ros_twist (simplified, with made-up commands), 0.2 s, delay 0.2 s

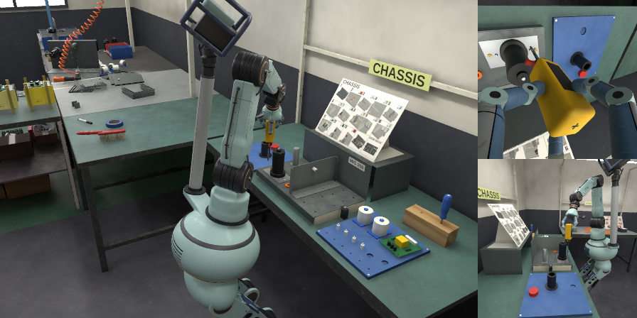R 316 329 275, 22 43 -87, 44 75 48, 39, tips 0 -26 145, 25 14 146, -25 11 145. Base. Camera -565 -1111 961, 40 80 -45, 90 -45 0

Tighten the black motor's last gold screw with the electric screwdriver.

twist: {linear: {x: 0.036, y: 0.026, z: -0.081}, angular: {x: 0.00, y: 0.02, z: -0.02}}
gripper: {position: 0.024}
thumb: {thumb_x: 0.000, thumb_y: 0.000, thumb_z: 0.000}
index: {index_x: 0.000, index_y: 0.000, index_z: 0.000}
middle: {middle_x: 0.000, middle_y: 0.000, middle_z: 0.000}
cmd_vel: {linear: {x: 0.000, y: 0.000}, angular: {z: 0.00}}
